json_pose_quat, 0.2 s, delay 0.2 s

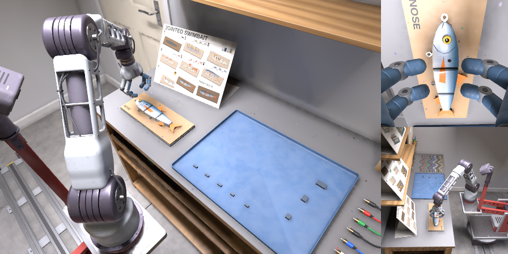R 723 386 111, 0 -10 -100, 100 1 0, 40, tips 19 -29 131, 18 28 130, -18 28 131, -18 -28 131. Base. Camera 290 -466 806, 44 54 -72, 70 -71 -9
{"arm": {"position": [0.723, 0.386, 0.111], "rotation": [0.037, 0.703, 0.709, -0.034], "gripper": 0.040, "thumb": [0.019, -0.029, 0.131], "index": [0.018, 0.028, 0.130], "middle": [-0.018, 0.028, 0.131], "ring": [-0.018, -0.028, 0.131]}, "base": [0.000, 0.000, 0.000]}

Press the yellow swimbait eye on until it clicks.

{"arm": {"position": [0.698, 0.363, 0.165], "rotation": [0.003, 0.704, 0.711, -0.006], "gripper": 0.045, "thumb": [0.019, -0.030, 0.131], "index": [0.018, 0.030, 0.130], "middle": [-0.018, 0.031, 0.130], "ring": [-0.018, -0.031, 0.131]}}
